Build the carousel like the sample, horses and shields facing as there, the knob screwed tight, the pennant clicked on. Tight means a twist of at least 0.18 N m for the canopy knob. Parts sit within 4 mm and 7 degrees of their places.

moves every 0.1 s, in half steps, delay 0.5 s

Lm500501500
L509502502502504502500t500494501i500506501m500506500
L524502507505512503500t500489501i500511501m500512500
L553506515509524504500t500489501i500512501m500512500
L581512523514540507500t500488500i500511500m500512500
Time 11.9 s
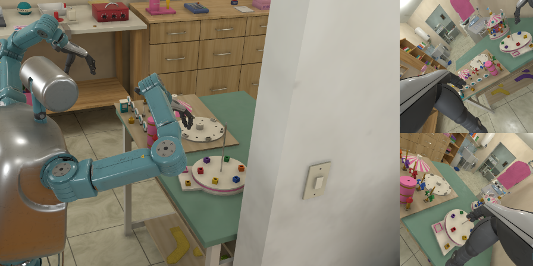C530 R491712621500600500580500560096t515488623i521606624m504606625e491689540 L397689676500600500420500440096t515512623i521394624m504394625e326680696

L607522527520552508500t500491501i500505501m500502500
L623530530524558507500t501471499i500517500m500509500e572498510
L631538526530560504500t500498500i500502500m500503500e577500507
L630546520533560503500t501484498i500509499m500507499e577506505
L625560511535556500500t499511499i500495499m500501500
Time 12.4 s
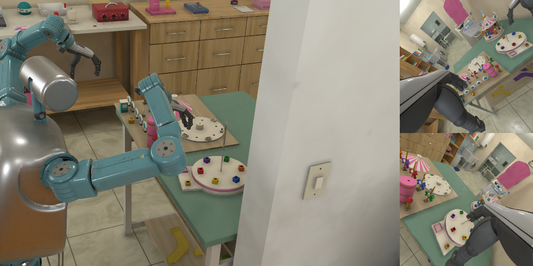C530 R491712621500600500580500560096t515488623i521606624m504606625e491689540 L405690679498600505413500451081t515501624i521406626m504406625e329679696

L620574504536550496500t499509499i500495499m500498500
L611586493538544494500t499512500
L603596483539538491500i500497500m500498500
L592598479537532490500e561532499
L578592481530526489500e551534497
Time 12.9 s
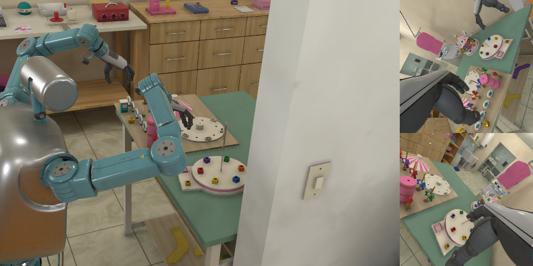C530 R491712621500600500580500560096t515488623i521606624m504606625e491689540 L440701686502595532400500504052t516483624i521418626m504414625e352680699

L552576486521518491500e536530498
L525556492509510496500
L505532497
hold
L498502500500500498500
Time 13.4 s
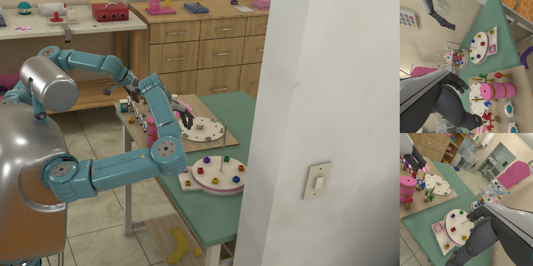C530 R491712621500600500580500560096t515488623i521606624m504606625e491689540 L466724684521580557406499535068t515494624i521412625m504412625e369688698

hold
hold
L500502500
L502510500500498500500
L502522500500496500500
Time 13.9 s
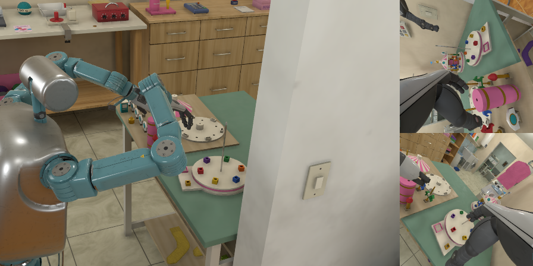C530 R491712621500600500580500560096t515488623i521606624m504606625e491689540 L469731683525577559408500539068t515495624i521412625m504412625e371692699

L502534500
L500542500
L500538500
L500528500
L500514500
L500506500
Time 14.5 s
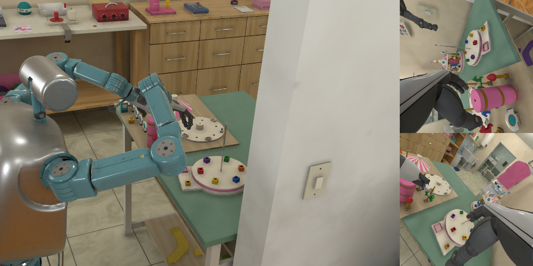C530 R491712621500600500580500560096t515488623i521606624m504606625e491689540 L469734683525577559407500538068t515495624i521412625m504412625e372694699

hold
hold
hold
Lt500494500i500506500m500505500
hold
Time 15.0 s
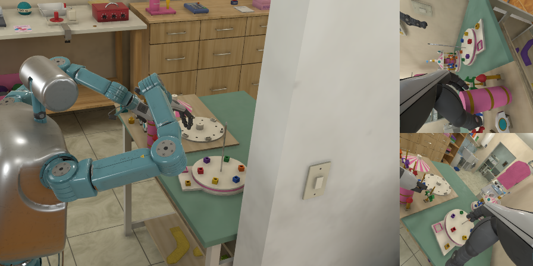C530 R491712621500600500580500560096t515488623i521606624m504606625e491689540 L469741683524577560407500538068t515495624i521412625m504412625e372697700

Lt500494500m500505500
Lt500495500i500505500m500505500
Lt500496500i500505500m500505500
Lt500496500i500505500m500505500
Lt500496500i500505500m500505500
Lt500496500i500505500m500505500
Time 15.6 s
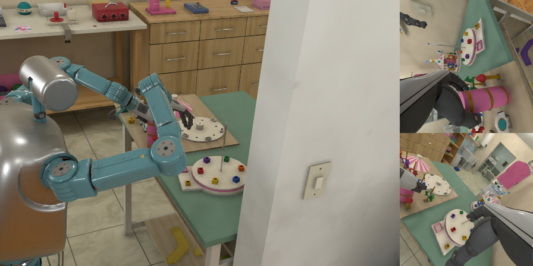C530 R491712621500600500580500560096t515488623i521606624m504606625e491689540 L469742683524577560407500538058t515489624i521417625m504416625e372697700

Lt500501500i500499500m500505500
Lt500499500i500501500m499500500
Lt501491499i500505499m500501499
Lt501482498i500510499m500503499
Lt502479497i500513498m501506499
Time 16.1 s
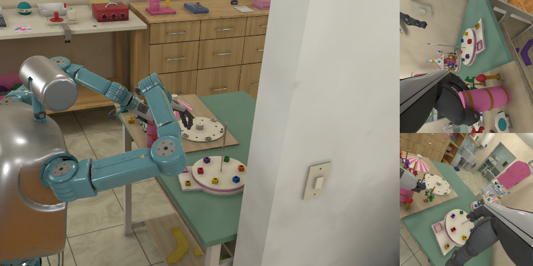C530 R491712621500600500580500560096t515488623i521606624m504606625e491689540 L469742683525577559407500538048t515486624i521423625m504424625e372697700

Lm500507499
R500492500 L500492500t501480496i499515497m500509498
R502478498 L498478498
R505472476 L480464486500496510500
R509478441 L452460460504490526500e511446483
R517498404 L445460426505490530500e524434472
R523526382 L457466401503492524500
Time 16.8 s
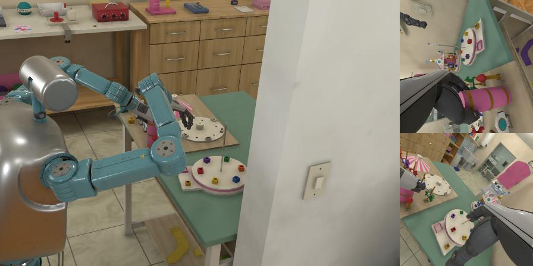C530 R491711621500600500580500560096t515488623i521606624m504606625e491688540 L469741683524577559407500538045t515484624i522424625m504424625e372697700

R525544373 L495476395499498506500
R524550370 L538492405498506482500
R524550370 L558500432496508472500
R524548370 L548502457497508476500
R524548370 L528502477499506486500
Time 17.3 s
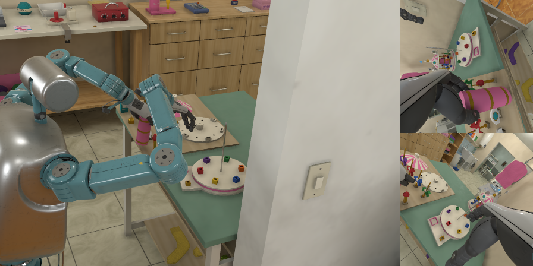C530 R494708607500600500580500560096t515488623i521606624m504606625e491689530 L460733673510578562407486533045t515484624i521424625m504425625e375688696

R524548370 L512502491
R524548370
R524548368e385528401
R524548368e384528420
R524550370
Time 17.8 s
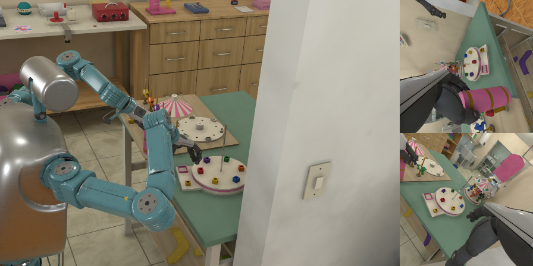C530 R500722570500600500580499560096t515488623i521606624m504606625e479704488 L469731654523577560407499537045t515484624i521424625m504425625e388687689

R526550369
R524550370
R523556374e423520478
R522568380e440524487
R519584403e453520492
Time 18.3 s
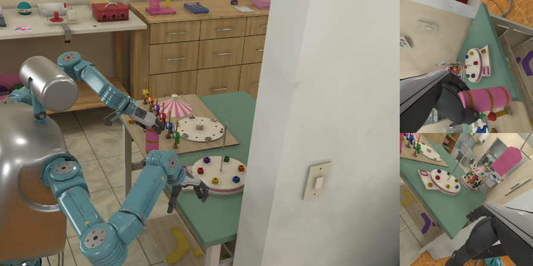C530 R506735536500600501580500560096t515488623i521606624m504606625e450712464 L470731654524577560407500538045t515484624i521424625m504425625e388687689

R512596434e469514497 Le498496498
R507586466e481514498
R503562485
R499534496
R500514500
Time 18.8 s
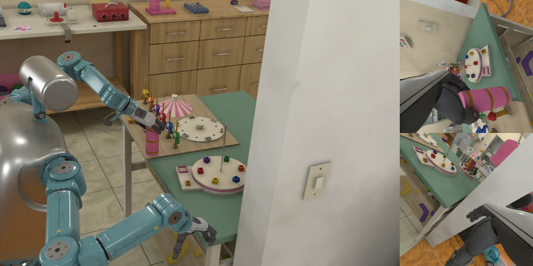C530 R512752505500600501580500560096t515488623i521606624m504606625e431716459 L470732654524577560407500538045t515484624i521424625m504425625e388687689

hold
hold
hold
R498496500 L500496500t500479496i499513498
R498490500e499470496 L498488500e498506502
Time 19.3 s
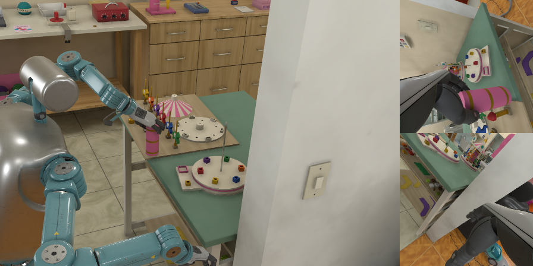C530 R513766501500600500580500560096t515488623i521606624m504606625e428718458 L470732654524577560407500538045t515484624i521424625m504425625e388686689

R500480500e501444494 L498476498500500498500e498506502
R500468500e503432493 L498466498e496500499
R500460500e503434493 L500460500e495492497
R500454500e501436494 L500452500e494486493
R498458498e501444494 L498458498e494484493
R500462500502500500500e501448494 L500462498e494480491
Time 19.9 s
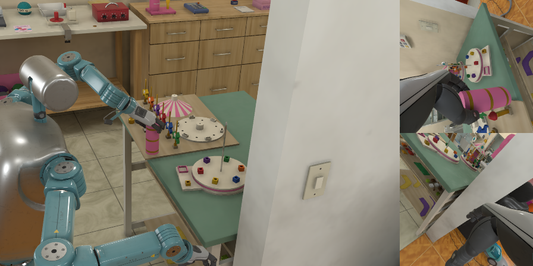C530 R513763501500600500580500560096t515488623i521606624m504606625e428713458 L470729654524577559407500538045t515484624i521424625m504424625e387687689

R502462500e503448493 L500462498502500500500e494476491
R500460498e503446493 L500458500e494472491
R500458500e503446495 L500458500e492472492
R500460500e503450495 L500460500e492472492
R500462500e503452495 L500462500e492472492
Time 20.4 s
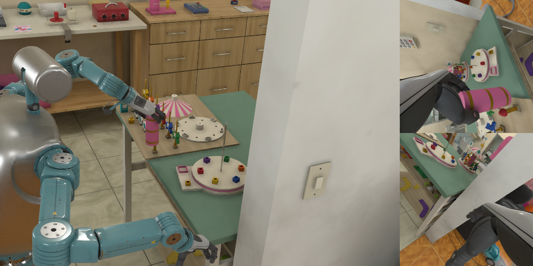C530 R513754501500600500580500560096t515488623i521606624m504606625e429700457 L469719654525577559407500538045t514484624i521424625m504424625e386684688

R500458500e501452496 L500458500e492470492
R500462500e501456496 L500462500e494474491
R500464500e503456495 L500464500e494474491
R500460500e503450495 L500458500e492468492
R500458500e503448495 L500456500e492466492
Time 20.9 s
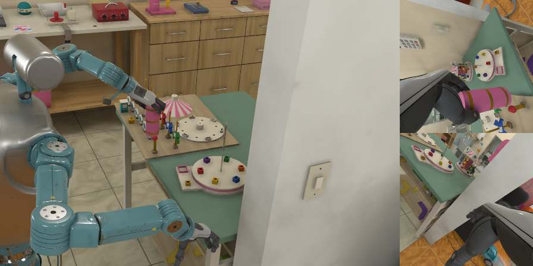C530 R513743501500600501580499560096t515488623i521606624m504606625e430686455 L469708654525576560407500538045t514484624i521424625m504424625e385678685

R500458500e503450497 L500456500e494468491
R500460500e502454498 L500460500e496470491
R500464500e502458498 L500466500e496474493
R500466500e502462498 L500466500e496476493
R500464500e502462498 L500464500e496474493
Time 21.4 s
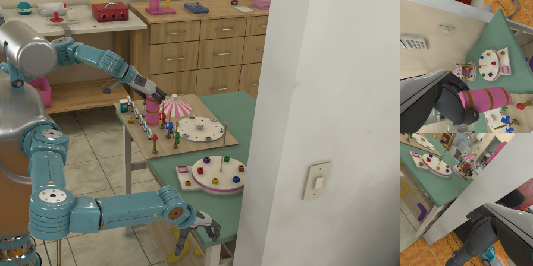C530 R513732501500600501580499560096t515488623i521606624m504606625e431672454 L469697654525576560407500538045t514484624i521424625m504424625e382668683

R500464500e502462498 L500466500e496474493
R500466500e503460497 L500466500e496474493
R500462502e503454497 L500460500e496472491
R500458500e504448499 L500456500e496470491
R500458500498500500500e504450499 L500460500498500500500e498472490
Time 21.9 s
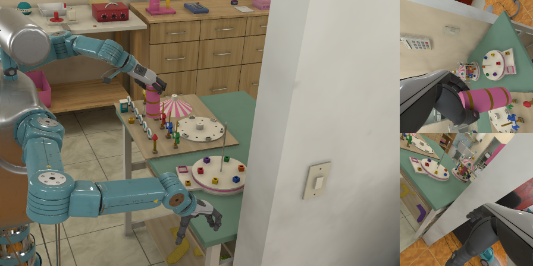C530 R513722501500600501580499560096t515488623i521606624m504606625e431661453 L469687654525576560407500538045t514484624i521424625m504424625e381661681

R500460500e504452499 L502462500e498474490
R500464502e504450499 L502466500e498476490
R500474500e506452501 L500472500e498482490
R500484500e505466503 L500484502e502496491
Re502482502 Le505508495
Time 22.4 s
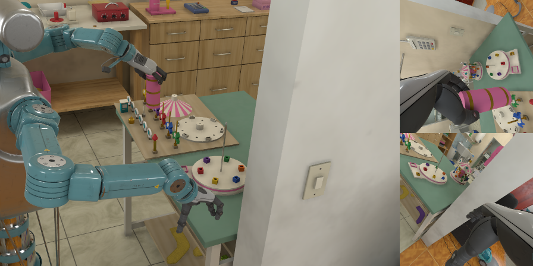C530 R513712501500600500580500560096t515488623i521606624m504606625e432649453 L469677654525576560407500538045t514484624i521424625m504424625e380654678

hold
hold
hold
B501500499
B507499496
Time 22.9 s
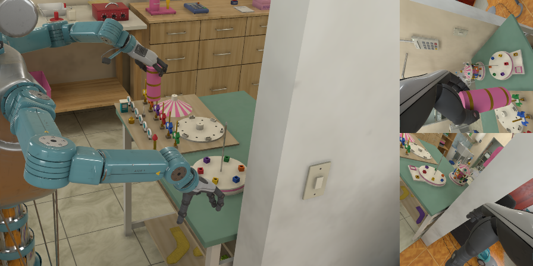C530 R513706501500600500580500560096t515488623i521606624m504606625e433639453 L470672654524577559407500538045t514484624i521424625m504424625e380652676

B519498489
B533497480
R507502503 B545496472
B553494467
B559493464
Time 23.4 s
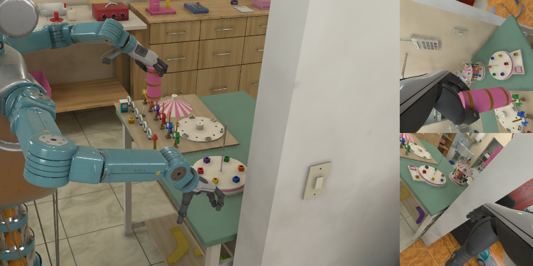C530 R513706501500600500580500560096t515488623i521606624m504606625e433639453 L470672654525577559407500538045t514484624i521424625m504424625e380652676

B561493463
B560493463
B556494466
B548495470
B538496476
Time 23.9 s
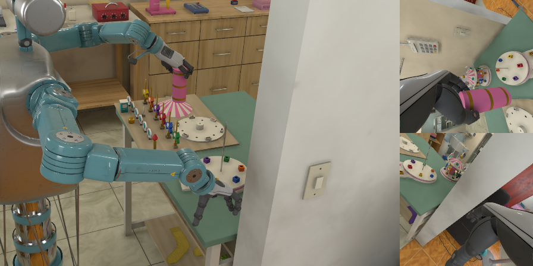C530 R527706497500600500586500551096t515488623i521606624m504606625e443639458 L501672654531577556412500548045t514484624i521424625m504424625e415652686

B526497484
B512498492
hold
hold
hold
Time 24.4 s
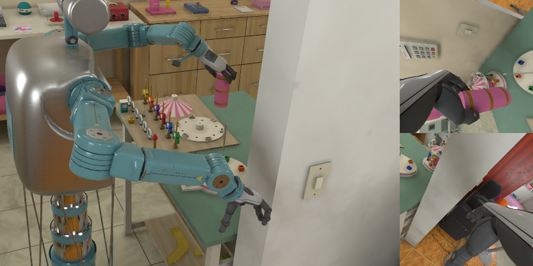C530 R543706491500600500591500540096t515488623i521606624m504606625e453639462 L535672650537577552418500557045t514484624i521424625m504424625e449652691

hold
hold
hold
hold
hold
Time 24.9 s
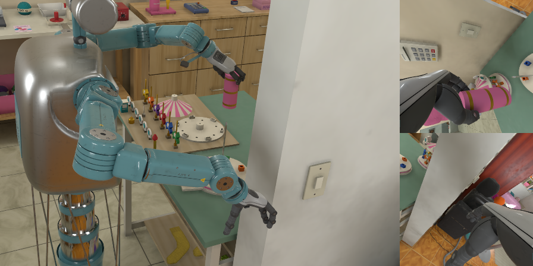C530 R544706489500600500592500538096t515488623i521606624m504606625e456639462 L540671648538577552419501559045t514484624i521424625m504424625e459652692

hold
L497504486500506500500
L493508469500516500500
L488520445500528500500
L486530436500532500500
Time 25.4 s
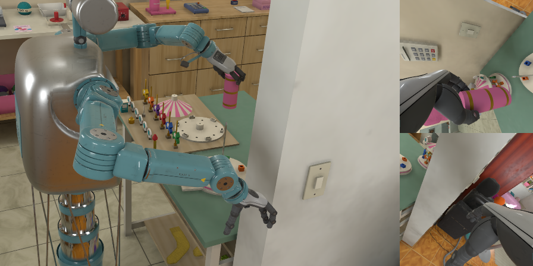C530 R545706489500600500592500538096t515488623i521606624m504606625e456639462 L540672648538577552419500559045t514484624i521424625m504424625e459652692

L489536453500522500500
L496534480500510500500t500480496m501508498
L499522496
hold
hold
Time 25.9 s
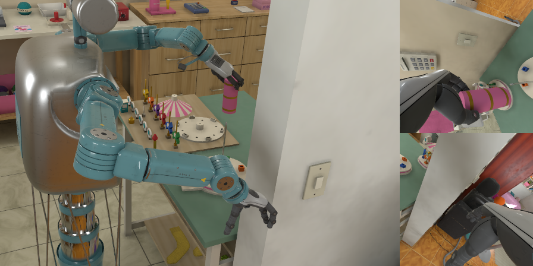C530 R545706489500600500592500538096t515488623i521606624m504606625e456639462 L539676639546577545430500571045t514484624i521424625m504424625e459655691

hold
hold
L498500500498500500500
L496500501496500501500
L496502501495500503500
L498504500
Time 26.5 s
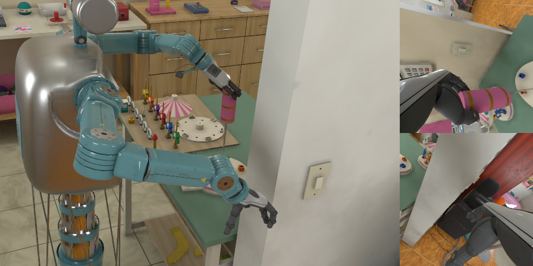C530 R545706489500600500592500538096t515488623i521606624m504606625e456639462 L538680636548577543433500575045t514484624i521424625m504424625e459658691

L500508500
L500510500
L500510500
L500510500
L500512500
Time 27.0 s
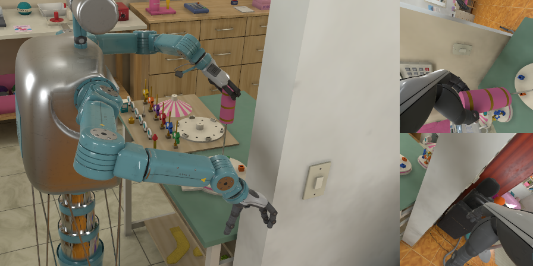C530 R545706489500600500592500538096t515488623i521606624m504606625e456639462 L538681636547578541433501574045t514484624i521424625m504424625e458658691

L500510500
L500508500
hold
hold
hold
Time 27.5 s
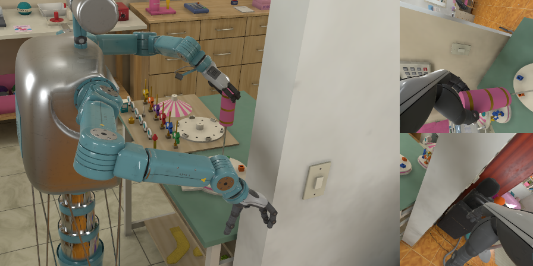C530 R545706489500600500592500538096t515488623i521606624m504606625e456639462 L538683636547578540433501575045t514484624i521424625m504424625e458660691

L500510500
L500524500t502479496
L500544500
L500560500
L498570498
L498572498
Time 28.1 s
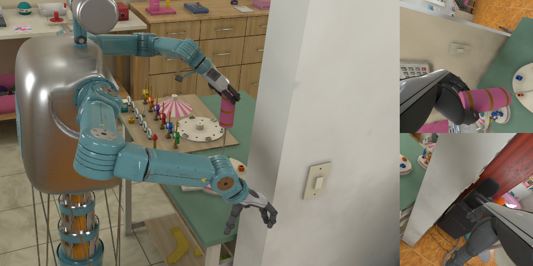C530 R545706489500600500592500538096t515488623i521606624m504606625e456639462 L538685636547578541433501574045t514484624i521424625m504424625e458661691

L500572500500502498500e488534501
L500574500
L500574500
L500574498
L500574498
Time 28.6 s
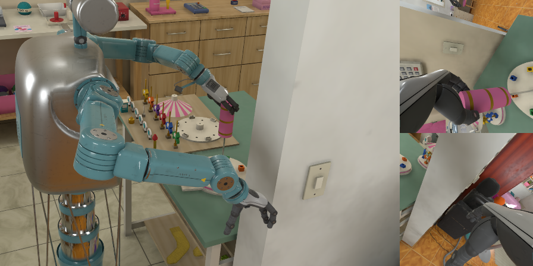C530 R545706489500600500592500538096t515488623i521606624m504606625e456639462 L538697636547578541433501574045t514484624i521424625m504424625e456668691

L498572500
L498570500
L498568498
L500552498
L500534498
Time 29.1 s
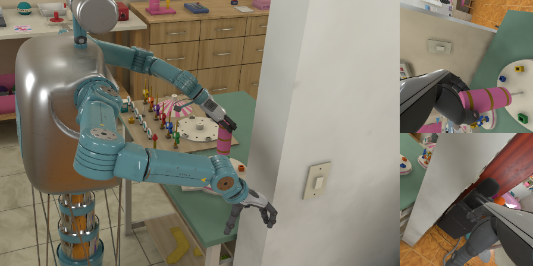C530 R545706489500600500592500538096t515488623i521606624m504606625e456639462 L538718636548578540434502575045t514484624i521424625m504424625e453680690

L498516498
hold
hold
hold
L500500500
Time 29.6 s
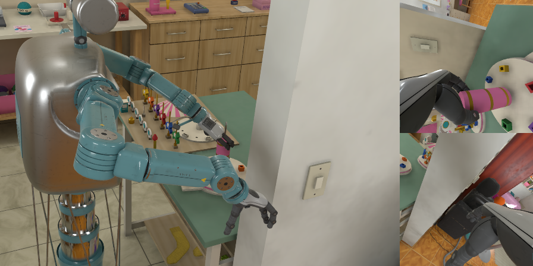C530 R545706489500600500592500538096t515488623i521606624m504606625e456639462 L538734636548578540434502575045t514484624i521424625m504424625e450687687

L500500500500500502500
L500502500
L500504500
L500506498e502498500
L500506498e502498500
L500506500e502500498
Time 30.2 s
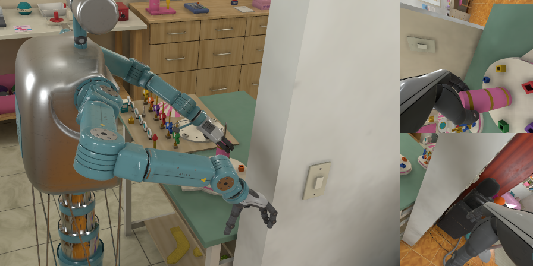C530 R545706489500600500592500538096t515488623i521606624m504606625e456639462 L538736636548578540434502575045t514484624i521424625m504424625e450688687

L498504500500498500500t503479496e500502498
hold
hold
hold
L500500500500500500500
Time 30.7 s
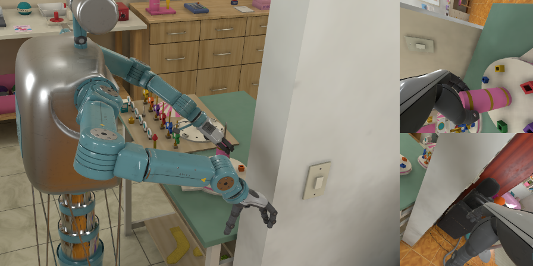C530 R545706489500600500592500538096t515488623i521606624m504606625e456639462 L538737636547578540434501575045t514484624i521424625m504424625e450687686

hold
hold
hold
L500500500
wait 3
Lt504480497
Lt502490499i500506499m500504499
Lt499500500i500499500m500499500
Lt499501500
Lt500501500i500498500m500498500
Lt500502500i500498500m500498500
Lt500503500i500497500m500497500
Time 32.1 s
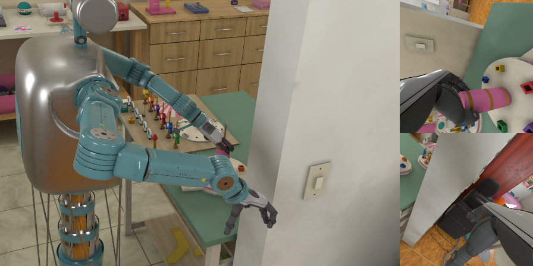C530 R545706489500600500592500538096t515488623i521606624m504606625e456639462 L538737636547578541433502575045t515484624i521424625m504424625e450687686

Lt501508500i500491500m500491500
hold
hold
hold
hold
hold
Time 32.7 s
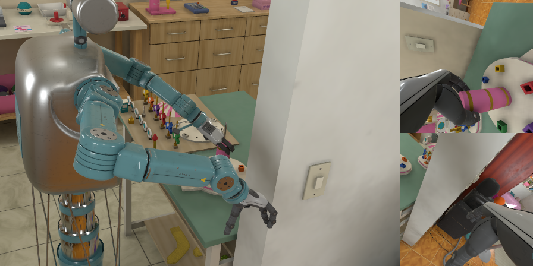C530 R545706489500600500592500538096t515488623i521606624m504606625e456639462 L538737635547578541433502575051t514487625i521421626m504421626e450688686

L495494497
L488486490
L477464481
L464438469
L445438494497490505500
L428460543490474512500
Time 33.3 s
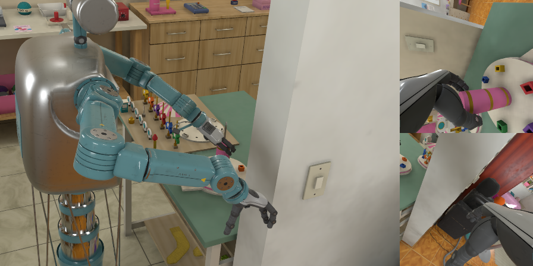C530 R545706489500600500592500538096t515488623i521606624m504606625e456639462 L537737635547578541433502575066t515494625i521413626m504413626e450687686

L419482586485462516500e445496564
L415494603483458514500e429494569
L413498608481456515500
L413496608478454513500
L413498608478454513500
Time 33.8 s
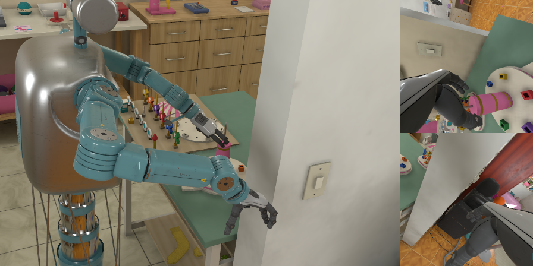C530 R545706489500600500592500538096t515488623i521606624m504606625e456639462 L526725635541581542428501569066t515494625i521413626m504413626e448685691

L414498610478456511500
L414498610477456509500e388462556
L411496608477456505500e382448549
L411496608478456503500e376436540
L411498608478456503500
